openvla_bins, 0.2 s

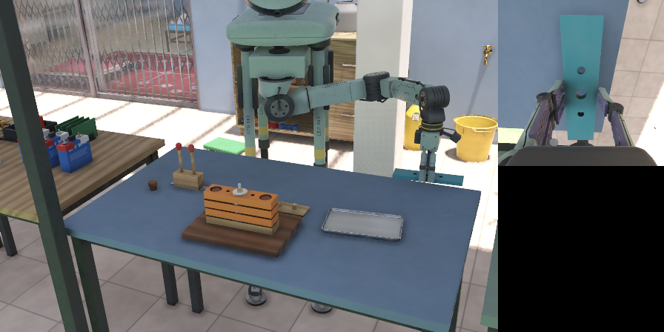R 563 21 1697, 6 91 41, 40 -40 82, 52. Base. Camera 826, -6 -91 -42

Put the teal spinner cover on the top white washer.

96 119 114 128 128 128 97 128 128 128
